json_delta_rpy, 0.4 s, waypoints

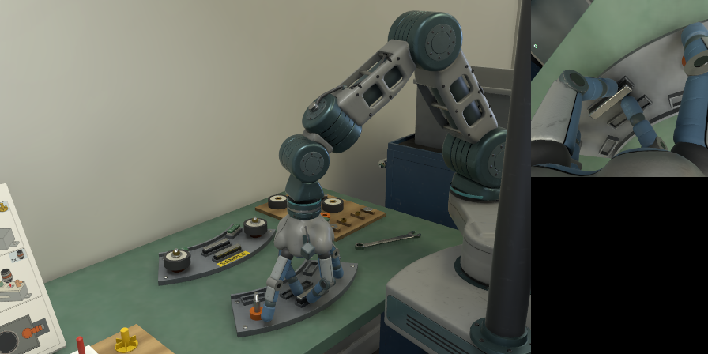R 280 264 35, 1 0 -100, 98 21 1, 14, tips 0 -16 156, 98 0 155, 0 16 156, -98 0 155. Camera -448 787 582, 80 -49 -34, -53 -85 -4

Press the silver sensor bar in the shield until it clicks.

{"arm": {"position": {"x": 1.0, "y": -7.9, "z": 12.5}, "grip": 0.12, "thumb": {"thumb_x": 0.0, "thumb_y": -2.3, "thumb_z": 1.6}, "index": {"index_x": 20.2, "index_y": 0.0, "index_z": -12.6}, "middle": {"middle_x": 0.0, "middle_y": 2.6, "middle_z": 1.0}, "ring": {"ring_x": -23.7, "ring_y": 0.0, "ring_z": -15.1}}}
